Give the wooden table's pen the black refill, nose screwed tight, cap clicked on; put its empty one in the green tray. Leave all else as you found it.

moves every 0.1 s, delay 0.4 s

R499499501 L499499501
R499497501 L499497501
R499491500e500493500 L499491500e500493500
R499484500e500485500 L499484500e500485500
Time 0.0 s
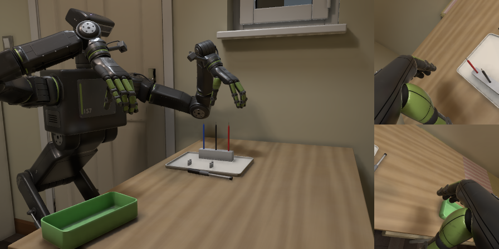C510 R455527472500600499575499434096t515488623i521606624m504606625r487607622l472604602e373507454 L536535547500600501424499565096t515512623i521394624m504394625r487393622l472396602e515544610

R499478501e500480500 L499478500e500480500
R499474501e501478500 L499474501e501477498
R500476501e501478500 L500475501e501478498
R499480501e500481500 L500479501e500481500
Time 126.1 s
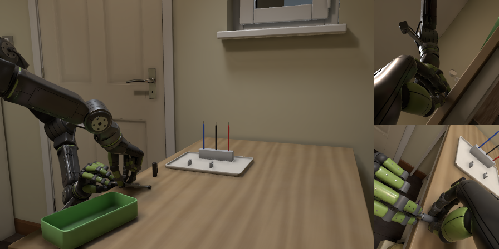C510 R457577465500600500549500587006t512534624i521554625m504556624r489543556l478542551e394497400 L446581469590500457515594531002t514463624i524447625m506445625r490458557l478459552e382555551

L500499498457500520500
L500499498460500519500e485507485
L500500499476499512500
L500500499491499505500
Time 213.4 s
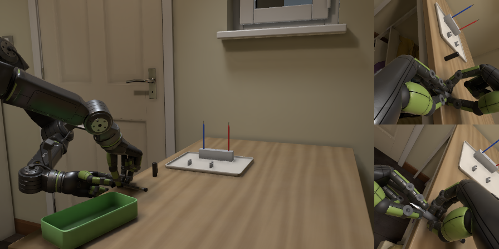C510 R456577465500600500543499590006t516535624i524557624m507556625r490543556l478542551e394499399 L447581469588500452454473415001t517463624i525444627m506449624r490458558l478459552e384558539

Lm500495501l500500503
Lm500502501r500501504
Li500501500r500500502l500500502
Lt500501500m500504500r500500502l501500502
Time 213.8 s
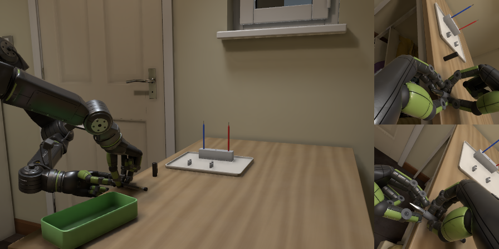C510 R456577465500600500543499590006t516535624i524557624m507556625r490543556l478542551e394499399 L447580469588499452454473415021t516470624i524435625m506435625r490458560l478460555e384558539

hold
hold
Ll500501501
hold
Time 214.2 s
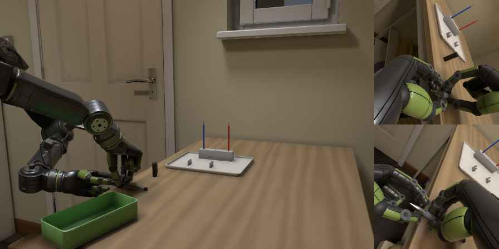C510 R456577465500600500543499590006t516535624i524557624m507556625r490543556l478542551e394499399 L447580469588500452454474415020t515470624i524435625m506434626r490460564l478460558e384558539

L500500500
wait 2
L500500501482500510500t500502500i500498500m500498500
L500500502463501520500
L499499502457501523500m500498500
L499499502457501523500
L500499501456501523500
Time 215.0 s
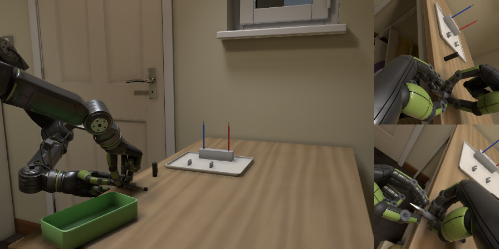C510 R456577465500600500543499590006t516536624i524557624m507556625r490543556l478542551e394499399 L447581469588500452455470416020t515471624i524436625m506436625r490460566l478461560e384558539

L499499501457501523500
L499499501457501523500
L500500501457501523500
L499500501457501523500
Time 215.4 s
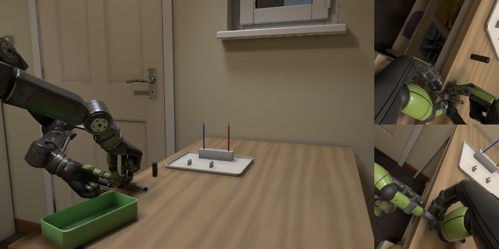C510 R456577465500600500543499590006t516535624i524557624m507556625r490543556l478542551e394499399 L447581470588500452476413457024t515473624i524434625m506434625r490460566l478461560e380557548

L499501501457501523500
L500501500457502523500
L500501499457502523500
L500501499457501523500
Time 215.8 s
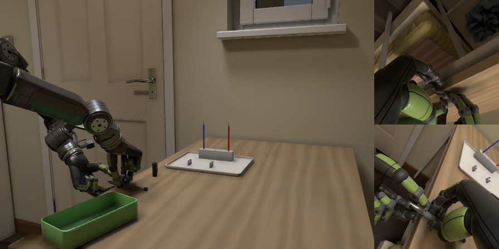C510 R456577465500600500543499590006t516535624i524557624m507556625r490543556l478542551e394499399 L446580470588500453515405528024t515473624i524434625m506434625r490460566l478461560e376551564

L500502500457501523500
L501501501457501523500
L501501500457500522500
L499501498457501522500
